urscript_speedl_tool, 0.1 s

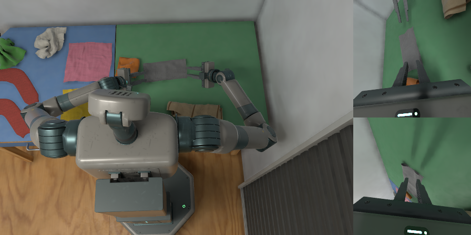R 81 1478 795, -62 63 47, 3 61 -79, 28. L -168 1475 762, 58 63 52, 3 62 -79, 28. Base. Camera 2357, 1 94 34, 100 -1 0

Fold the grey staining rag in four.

speedl(in_tool([-0.012, -0.021, -0.058, -0.34, 0.13, 0.19]), a=5) # right
rq_move(200) # right
speedl(in_tool([0.009, -0.016, -0.053, -0.32, -0.11, -0.21]), a=5) # left
rq_move(200) # left
set_base([0.000, 0.000, 0.00])
